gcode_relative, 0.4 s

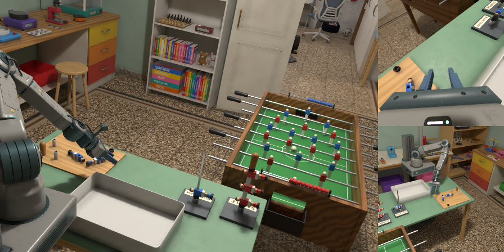R 557 -81 102, 48 -53 -70, -75 -67 -1, 37. Base. Camera -711 -593 1011, 87 14 -46, 24 -96 15

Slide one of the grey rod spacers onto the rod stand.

G91 G1 X4.5 Y98.7 Z-3.3 A0.4 B0.2 C13.2 S37.4
